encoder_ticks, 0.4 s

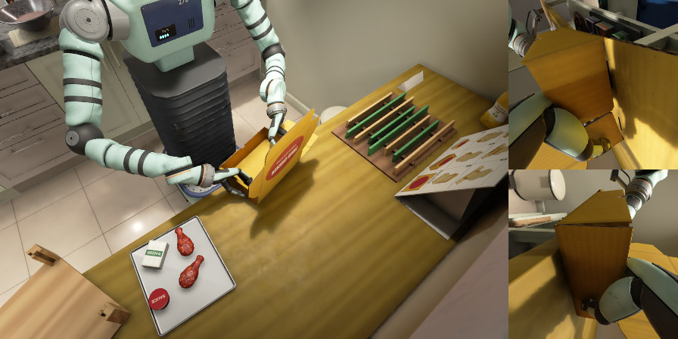R joints 43 40 -38 87 93 -38 -79, 600 -107 768, 68 20 -70, -11 98 17, 3, tips 12 35 102, 17 49 104, 3 52 105. L joints 25 26 -30 107 19 -45 -37, 563 99 778, 86 19 -47, -21 98 0, 20, tips 12 -23 104, 18 -56 105, 3 -55 105. Torso joints 187. Base. Camera 940 -304 1445, -47 33 -82, 60 80 -3
2537,2508,1615,3034,3109,1616,1145,3,12,35,102,17,49,104,3,52,105,2338,2338,1701,3264,2267,1534,1622,20,12,-23,104,18,-56,105,3,-55,105,187,0,0,2048

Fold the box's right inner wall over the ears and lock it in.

2535,2499,1615,3017,3115,1618,1126,0,18,53,94,16,42,102,4,41,100,2347,2330,1704,3261,2278,1514,1632,20,12,-23,104,18,-56,105,3,-55,105,186,0,0,2048
